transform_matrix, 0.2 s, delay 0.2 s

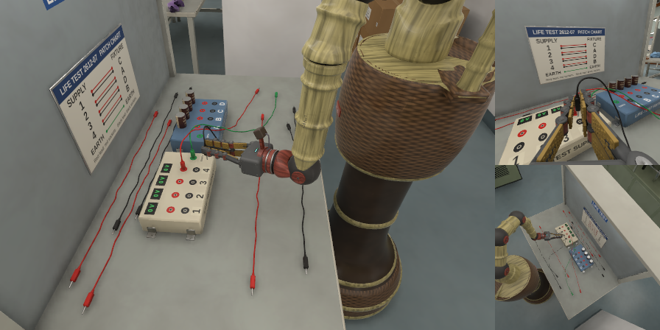R 586 205 167, 91 -38 -15, -39 -92 -5, 11. Base. Camera 435 872 730, 5 -73 -68, -100 -7 0
matrix: 0.120 -0.394 0.911 0.586 -0.102 -0.918 -0.383 0.205 0.988 -0.047 -0.150 0.167; gripper: 0.011
base: 0.000 0.000 0.000

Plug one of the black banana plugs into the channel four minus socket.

matrix: 0.073 -0.343 0.936 0.620 -0.020 -0.939 -0.343 0.188 0.997 0.006 -0.075 0.127; gripper: 0.000
